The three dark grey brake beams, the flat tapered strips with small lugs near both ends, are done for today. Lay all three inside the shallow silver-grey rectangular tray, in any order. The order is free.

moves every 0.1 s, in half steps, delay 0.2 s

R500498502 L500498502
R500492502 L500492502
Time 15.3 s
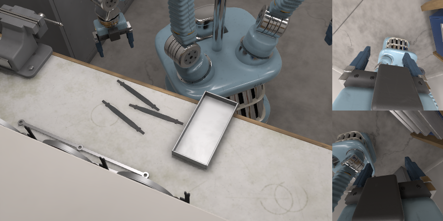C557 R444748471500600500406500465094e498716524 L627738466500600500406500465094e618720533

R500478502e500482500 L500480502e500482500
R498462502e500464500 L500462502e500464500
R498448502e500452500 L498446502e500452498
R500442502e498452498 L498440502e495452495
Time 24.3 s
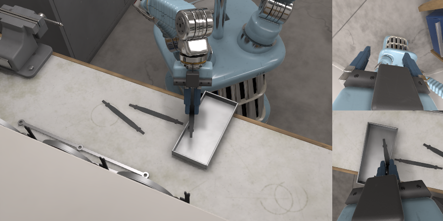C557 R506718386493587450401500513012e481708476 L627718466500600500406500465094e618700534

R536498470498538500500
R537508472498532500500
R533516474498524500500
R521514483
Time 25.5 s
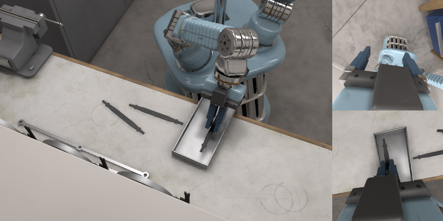C557 R517721376477586456411500546012e500715461 L627718466500600500406500465094e618700534

R499518504500500498510
R501506504500500498505
hold
hold
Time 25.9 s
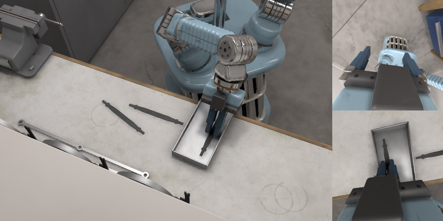C557 R517726376476586455411500546018e495714462 L627718466500600500406500465094e618700534

hold
hold
R501470504
R500444508500498500500
R485440516500488500500
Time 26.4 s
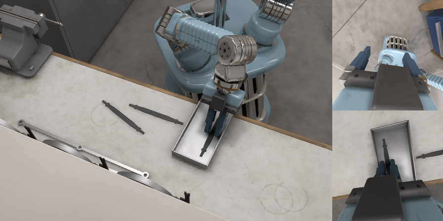C557 R518727376477586455411500546017e495714463 L627718466500600500406500465094e618700534

R465454518500474502519
R444474516500464502500e430484527
R440490515500460500500
R436500516500458500500
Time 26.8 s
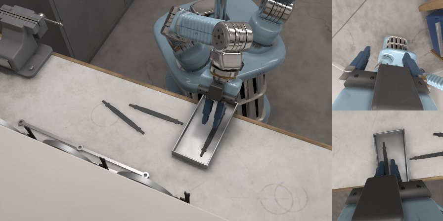C557 R514717378480586454408500539025e497713463 L627718466500600500406500465094e618700534

R436502518500458500500
R438500517500458498500
R438500515500458498500
R436500516500458500500
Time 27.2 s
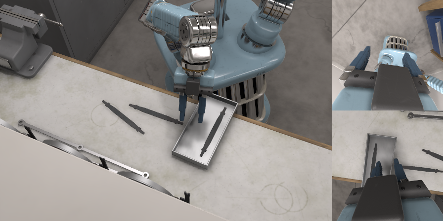C557 R502717381494586450401499512036e481710472 L627718466500600500406500465094e618700534

R436502516500458500500
R436502516500458500500
R438500517500458500500
R436500518500458500500
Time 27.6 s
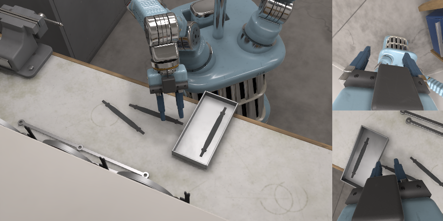C557 R488718384510586451402500479036e471708481 L627718466500600500406500465094e618700533

R436502516500458500500
R436502516500458500500
R438504515500458500500
R438506515498460502500
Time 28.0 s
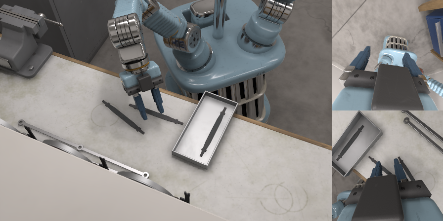C557 R476718387524586456412500452036e465711480 L627718466500600500406500465094e618700534

R438510515497462503500
R448522515498472502500
R458532513502482500500
R477526509
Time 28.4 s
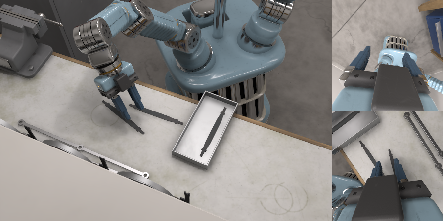C557 R463720390535586462428498430036e461717474 L627718466500600500406500465094e618700534

R491512504
R500498502502500502500
R500496502
hold
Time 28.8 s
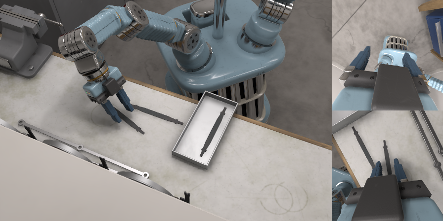C557 R459725391537586465432500427036e459719474 L627718466500600500406500465094e618700534

hold
hold
hold
R502504502
R500512502e487500517
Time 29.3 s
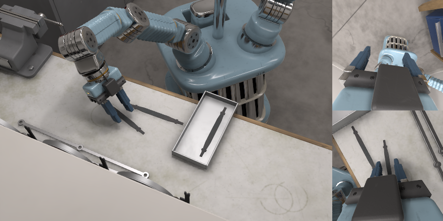C557 R459725391537587466432500427036e459719473 L627718466500600500406500465094e618700534

R501512504
R501506504
R503500503
hold
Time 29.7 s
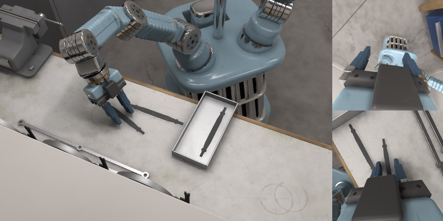C557 R458728391537587466432500427036e457719475 L627718466500600500406500465094e618700533

hold
R500498502500500500464
hold
hold
hold
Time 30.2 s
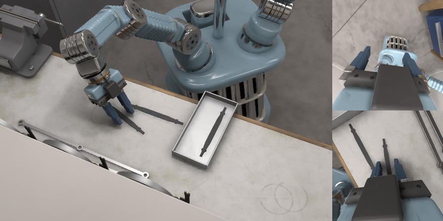C557 R459728391537587466432500427036e457718476 L627718466500600500406500465094e618700533

hold
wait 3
R502472502496500501500
R506450501494504501500
R522444499496516501500
